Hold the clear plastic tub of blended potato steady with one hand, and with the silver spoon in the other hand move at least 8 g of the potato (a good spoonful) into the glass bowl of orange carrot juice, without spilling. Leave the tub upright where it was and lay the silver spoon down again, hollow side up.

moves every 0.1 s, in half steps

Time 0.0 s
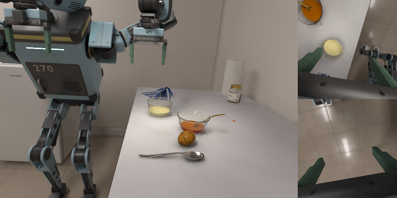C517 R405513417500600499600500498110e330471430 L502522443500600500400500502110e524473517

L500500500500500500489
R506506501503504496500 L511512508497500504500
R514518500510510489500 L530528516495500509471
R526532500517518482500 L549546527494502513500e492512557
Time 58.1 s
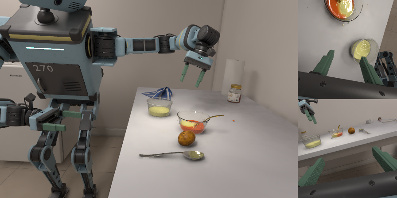C517 R439572411599500488488499401110e314571449 L548542457468594485405469508060e528505532

hold
hold
hold
hold
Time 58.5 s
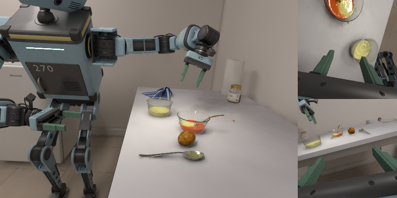C517 R439572411599500488488499401110e314571449 L548542457468594485405469508060e528505532

done
